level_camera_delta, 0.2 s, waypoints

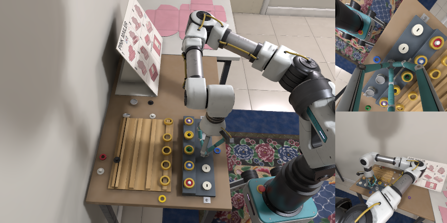R 160 868 502, 0 100 0, -100 0 -5, 11, tips 0 -12 199, 11 6 199, -10 6 199. Camera 907, 1 79 62, 100 -2 0

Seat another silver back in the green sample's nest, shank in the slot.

R501501499500501500509t500495501i503503502m497501501
